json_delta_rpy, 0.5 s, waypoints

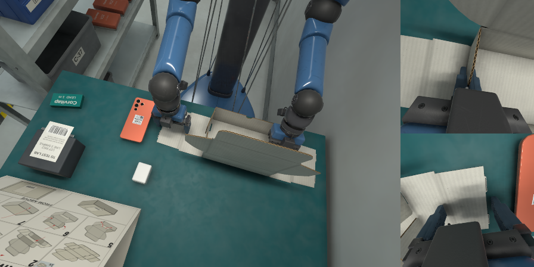R 475 -164 17, 0 8 -100, -5 -100 -8, 94. L 503 197 23, 46 -2 -89, -3 -100 0, 7. Base. Camera 765 -67 687, -39 0 -92, -22 97 10

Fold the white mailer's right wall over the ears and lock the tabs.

{"right": {"position": {"x": 0.7, "y": 14.6, "z": 9.5}, "rotation": {"roll": 0.6, "pitch": 0.2, "yaw": 0.2}}, "left": {"position": {"x": -0.6, "y": 0.3, "z": -4.1}, "rotation": {"roll": 0.0, "pitch": -0.3, "yaw": -0.2}, "grip": 0.00}, "base": {"forward": 0.0, "left": 0.1, "turn_left": 0.0}}
